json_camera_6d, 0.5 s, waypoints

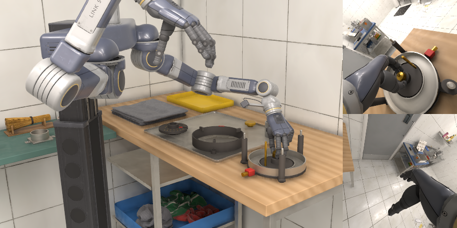R 26 -116 943, 4 96 28, 97 3 -25, 96, tips 15 -12 123, 21 106 124, 4 106 125, -13 107 122, -28 104 102. L 376 138 1563, 4 96 29, -25 -27 93, 28, tips 16 -25 125, 23 -68 125, 6 -68 125, -9 -40 57, -21 -40 51. Base. Camera 647, -4 -96 -28
{"right": {"position": [0.026, -0.116, 0.943], "rotation": [0.245, -0.284, 0.927, 0.969, 0.033, -0.245], "gripper": 0.096, "thumb": [0.015, -0.012, 0.123], "index": [0.021, 0.106, 0.124], "middle": [0.004, 0.106, 0.125], "ring": [-0.013, 0.107, 0.122], "little": [-0.028, 0.104, 0.102]}, "left": {"position": [0.376, 0.138, 1.563], "rotation": [-0.968, 0.110, -0.226, -0.249, -0.274, 0.929], "gripper": 0.028, "thumb": [0.016, -0.025, 0.125], "index": [0.023, -0.068, 0.125], "middle": [0.006, -0.068, 0.125], "ring": [-0.009, -0.040, 0.057], "little": [-0.021, -0.040, 0.051]}, "base": [0.000, 0.000, 0.000]}

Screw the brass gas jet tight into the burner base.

{"right": {"position": [0.026, -0.115, 0.942], "rotation": [0.245, -0.284, 0.927, 0.969, 0.034, -0.246], "gripper": 0.096, "thumb": [0.015, -0.012, 0.123], "index": [0.021, 0.106, 0.124], "middle": [0.004, 0.106, 0.125], "ring": [-0.013, 0.107, 0.122], "little": [-0.028, 0.104, 0.102]}, "left": {"position": [0.375, 0.138, 1.562], "rotation": [-0.382, 0.273, -0.883, -0.923, -0.076, 0.376], "gripper": 0.031, "thumb": [0.015, -0.024, 0.125], "index": [0.023, -0.069, 0.125], "middle": [0.006, -0.069, 0.125], "ring": [-0.010, -0.040, 0.064], "little": [-0.021, -0.039, 0.057]}, "base": [0.000, 0.000, 0.000]}
